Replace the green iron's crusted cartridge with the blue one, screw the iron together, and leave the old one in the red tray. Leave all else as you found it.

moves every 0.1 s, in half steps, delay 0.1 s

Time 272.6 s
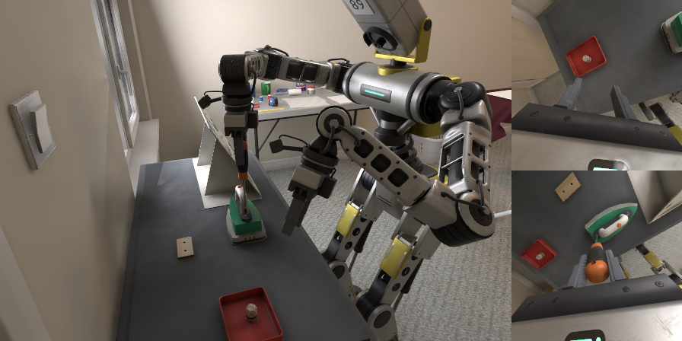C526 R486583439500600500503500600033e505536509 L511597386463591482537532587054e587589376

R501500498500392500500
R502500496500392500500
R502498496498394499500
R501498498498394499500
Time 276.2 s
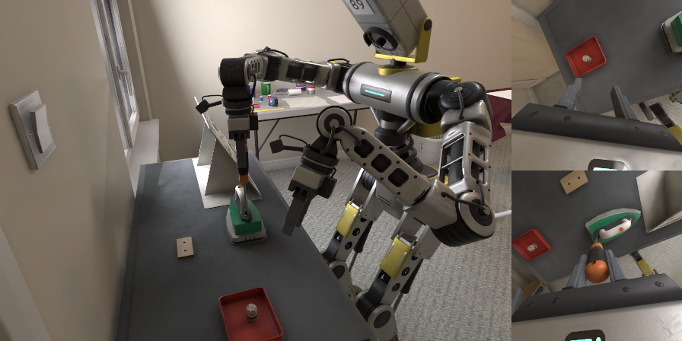C526 R487585440500600500517500599033e505537509 L512597386463591482537532587054e587589376

R501502503502608501500
R502502501502610501500
R502502501500610500500
R502502501500608500500
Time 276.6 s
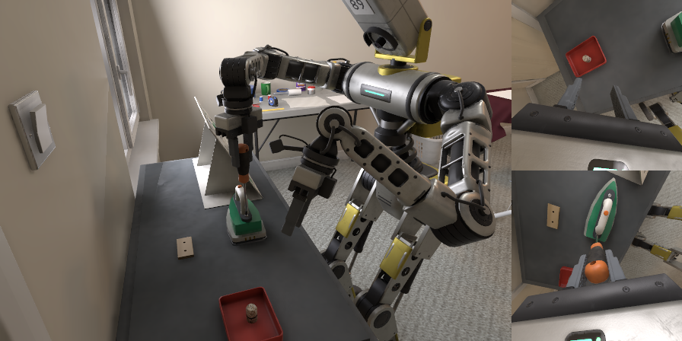C526 R487585440500600500584500554033e505536510 L512597386463591482537532587054e587589376

R502502501500602500500
R502502501500564500500
hold
hold
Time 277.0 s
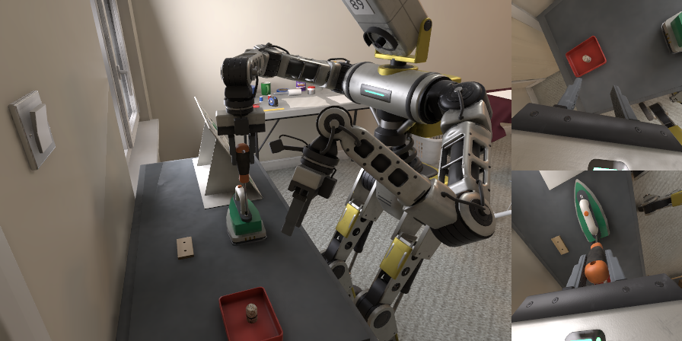C526 R487585440499600500600501509033e505535510 L512597386463591482537532587054e587589376

R500502500501500498500
hold
hold
R500494500
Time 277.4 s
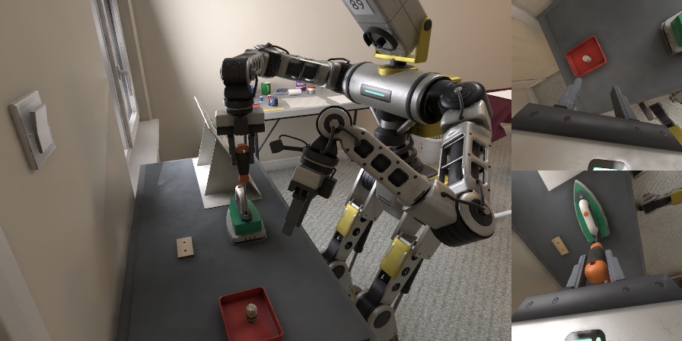C526 R487585440500600500600500508033e505535510 L512597386463591482537532587054e587589376

R500488500500492500500
R500488500500454500500
R498494499500414500500
R498500499500396500500
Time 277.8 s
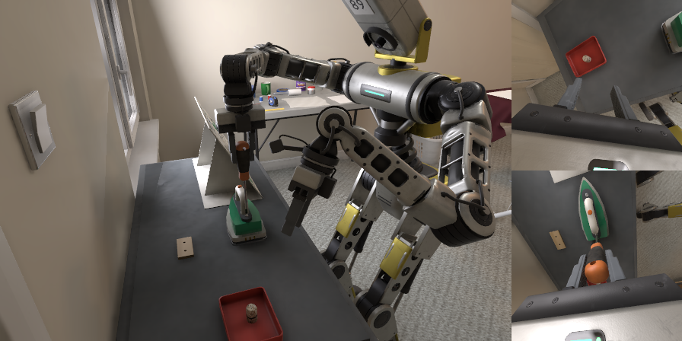C526 R487583440500600500595500532033e505534510 L512597386463591482537532587054e587589376

R498500499500394500500
R498500499500394500500
R496498498499392502500
R499500497500392500500
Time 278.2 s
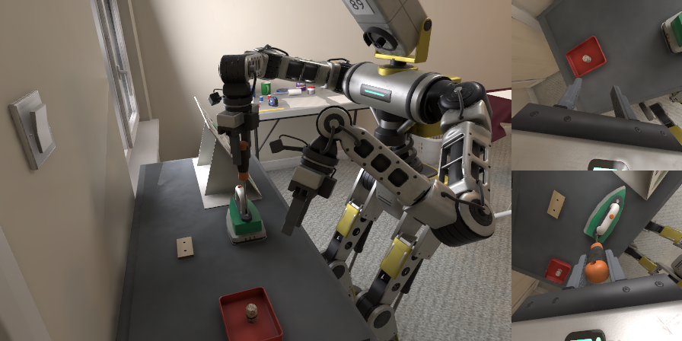C526 R487583440500600500533500594033e505536509 L511597386463591482537532587054e587589376

R499500497500394500500
R500500496498394499500
R501500498498392499500
R501500498500392500500
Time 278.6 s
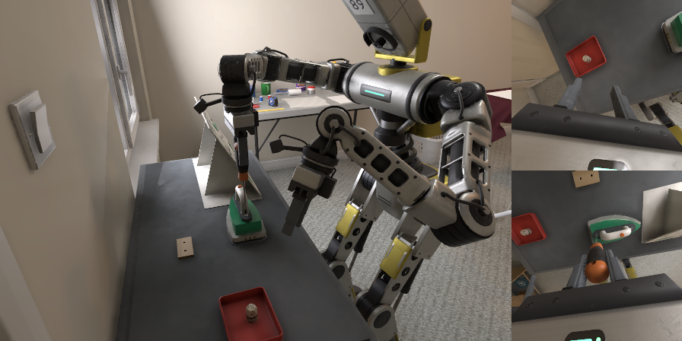C526 R487584439500600500454500589033e505538508 L511597386463591482537532587054e587589376

R501498498500394500500
R503500497500394500500
R503500499500392500500
R503500499500392500500
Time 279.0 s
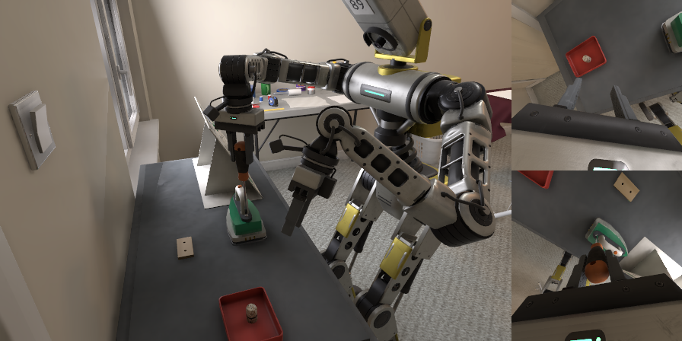C526 R487584439500600500404500528033e505539508 L511597386463591482537532587054e587589376

R503498499498394499500
R503500499498394499500
R502500501500392500500
R502500501500392500500
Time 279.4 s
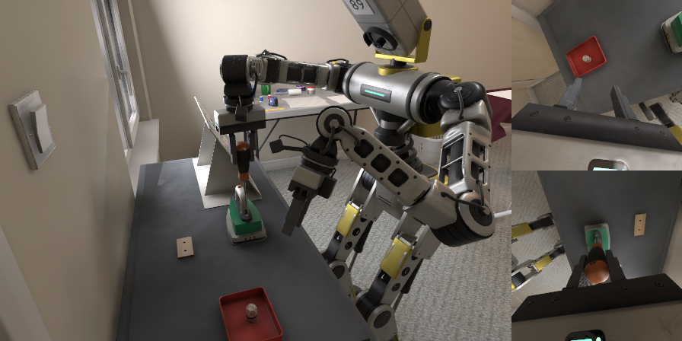C526 R487584439500600500414500449033e504540508 L511597386463591482537532587054e587589376

R502500501500394500500
R501500503500394500500
R503498503500392500500
R501498503500392500500
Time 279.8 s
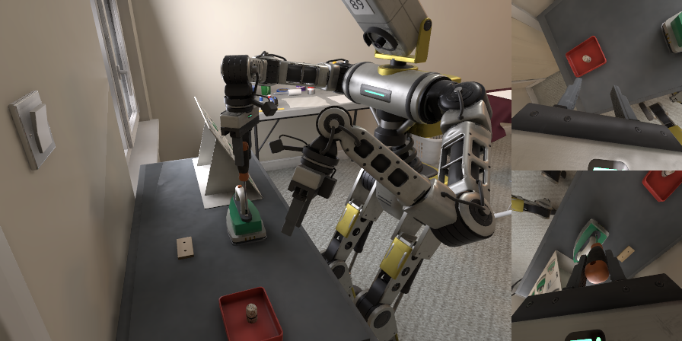C526 R488584439500600500478500402033e504541508 L511597386463591482537532587054e587589376

R501500503500400500500
R499508502500438500500
R500512500500484500500
R501510498500534500500
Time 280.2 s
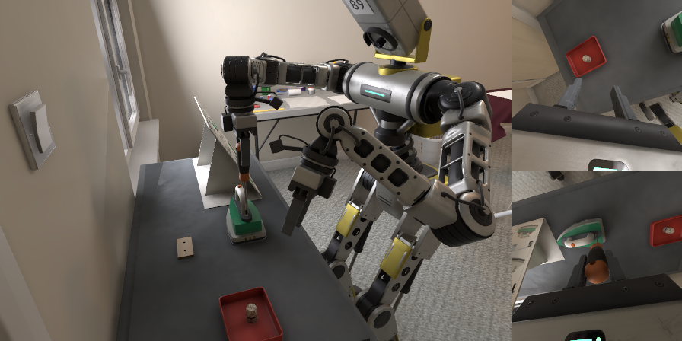C526 R488585439500600500524500403033e504542509 L511597386463591482537532587054e587589376

R501504498500572500500
R499502497500594500500
R499502497500604500500
R499502497500608500500
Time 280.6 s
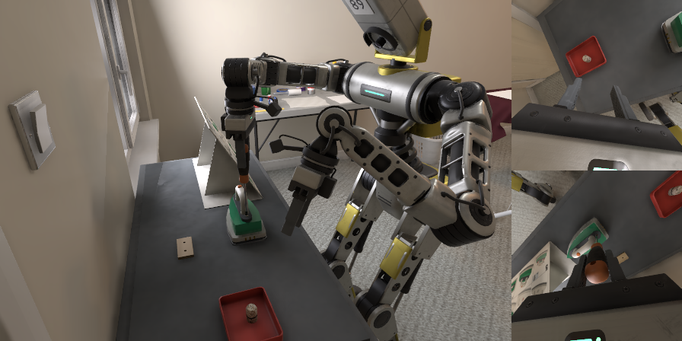C526 R488585439500600500460500408033e504542508 L512597386463591482537532587054e587589376

R499502497500608500500
R499502497500608500500
R498502499500608500500e502490505
R496502498498608499500
